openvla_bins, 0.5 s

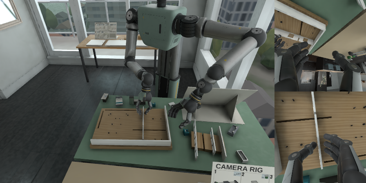R 39 140 1103, -12 96 25, -99 -13 1, 19, tips 0 -19 145, 23 18 147, 0 17 147, -23 17 147. L 217 157 876, -50 79 35, 34 55 -76, 67, tips 0 44 145, 23 -42 146, 0 -41 147, -23 -42 146. Base. Camera 868, -3 -81 -59

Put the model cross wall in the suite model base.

86 87 87 107 140 130 38 128 128 128 128 128 128 128 128 128 128 128 128 190 128 131 135 91 88 55 128 115 128 128 142 128 128 142 128 128 142 128 128 128 128
